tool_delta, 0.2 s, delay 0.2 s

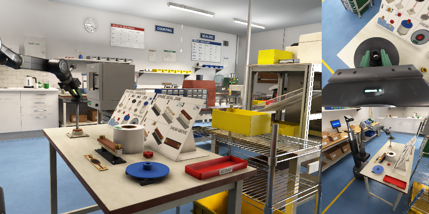R -488 107 1430, 18 70 69, 97 0 -26, 31. Base. Camera 350, 0 11 99, 100 -3 0

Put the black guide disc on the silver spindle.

R472501527500500500469 B500500500
